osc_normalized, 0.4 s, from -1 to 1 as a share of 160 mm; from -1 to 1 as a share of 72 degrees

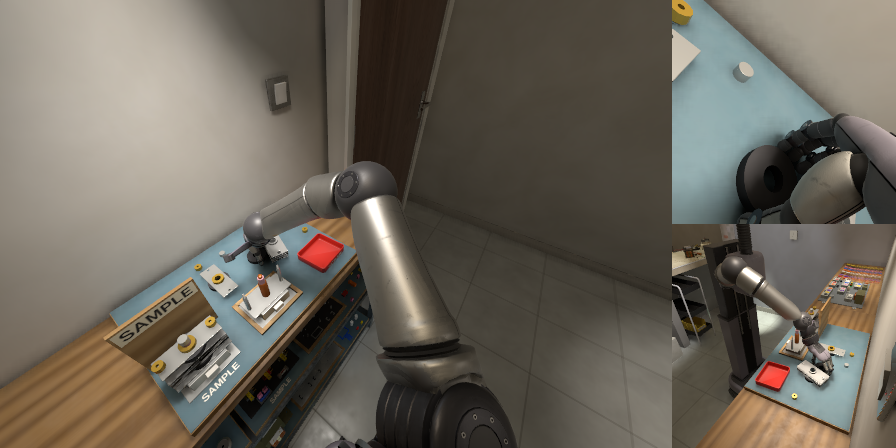R 619 -213 33, 0 0 -100, 99 -17 0, 61, tips 13 3 105, 18 76 105, 3 77 105, -10 72 103. Base. Camera 112 -59 582, 54 -51 -67, -69 -73 0

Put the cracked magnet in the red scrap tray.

[-0.003, 0.002, 0.061, 0.000, 0.000, 0.000, -0.76, -0.001, 0.006, 0.000, 0.000, 0.000, 0.000, 0.000, 0.000, 0.000, 0.000, 0.000, 0.000, 0.000, 0.000, 0.000]
